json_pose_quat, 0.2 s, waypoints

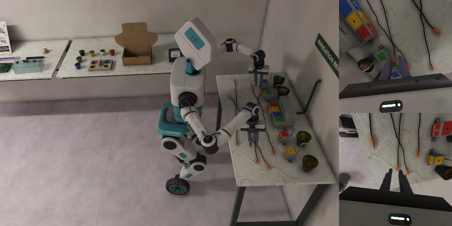R 451 -354 119, 17 -14 -97, 97 -13 19, 23. L 526 192 131, 15 9 -98, -96 25 -13, 23. Base. Camera 171 -1424 1426, -13 70 -71, 99 13 -6
{"right": {"position": [0.451, -0.354, 0.119], "rotation": [0.111, 0.751, 0.650, 0.019], "gripper": 0.023}, "left": {"position": [0.526, 0.192, 0.131], "rotation": [0.090, -0.610, 0.787, -0.010], "gripper": 0.023}, "base": [0.000, 0.000, 0.000]}

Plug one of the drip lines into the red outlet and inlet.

{"right": {"position": [0.472, -0.348, 0.090], "rotation": [0.172, 0.719, 0.666, -0.103]}, "left": {"position": [0.539, 0.207, 0.096], "rotation": [0.195, -0.588, 0.783, 0.064]}}
